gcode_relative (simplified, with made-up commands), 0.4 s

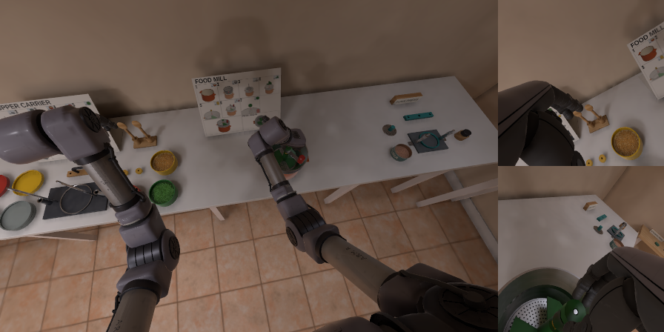R 548 -326 200, 2 0 -100, 3 -100 0, 28, tips 16 24 125, 22 67 125, 5 67 125, -12 43 56, -28 40 51. L 601 236 462, 0 0 -100, -100 0 0, 96, tips 15 12 123, 26 -105 124, 5 -106 125, -16 -106 122, -40 -102 103. Base. Camera 215 -20 930, 38 -14 -92, -35 -94 0

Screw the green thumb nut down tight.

T1 G91 G1 X-5.2 Y1.6 Z31.8 A-2.3 B-1.9 C9.2 S42.5
T1 M100 (thumb) 0.2 -9.2 0.2
T1 M100 (index) 1.2 9.5 0.2
T1 M100 (middle) 0.0 10.4 0.2
T1 M100 (ring) -0.1 -3.1 6.0
T1 M100 (little) -0.2 -1.1 4.1
